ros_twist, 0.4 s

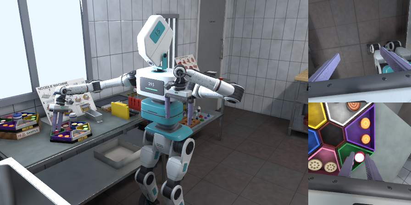R 582 -456 917, 33 9 -94, 91 25 34, 33. L 300 319 1106, 0 0 -100, 0 -100 0, 128. Base. Camera 1336 1031 1626, -72 -61 -32, -65 76 0

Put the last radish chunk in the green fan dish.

right_twist: {linear: {x: -0.002, y: 0.000, z: -0.030}, angular: {x: 0.00, y: 0.00, z: 0.00}}
right_gripper: {position: 0.038}
left_twist: {linear: {x: 0.000, y: 0.000, z: 0.000}, angular: {x: 0.00, y: 0.00, z: 0.00}}
left_gripper: {position: 0.128}
cmd_vel: {linear: {x: 0.000, y: 0.000}, angular: {z: 0.000}}
